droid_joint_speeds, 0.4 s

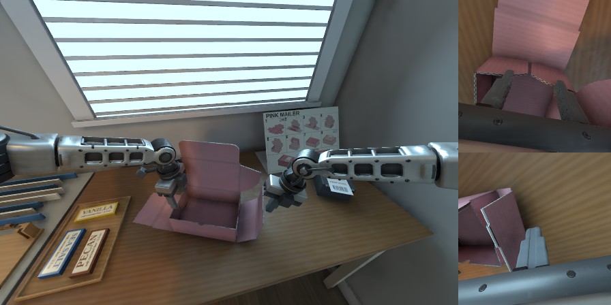R joints 92 39 -115 102 -85 51 -117, 433 -112 95, 2 29 -96, -9 -95 -29, 0. L joints 90 43 -112 94 87 -67 137, 464 211 85, 2 -1 -100, 100 -9 2, 61. Torso joints 437. Base. Camera 125 4 545, 80 5 -59, 6 -100 0

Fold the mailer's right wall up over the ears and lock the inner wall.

[-0.16, -0.12, -0.08, -0.15, -0.07, -0.18, -0.02, 1.00, 0.00, 0.00, 0.00, 0.00, 0.00, 0.00, 0.00, 0.45, 0.000, 0.000, 0.000, 0.000]
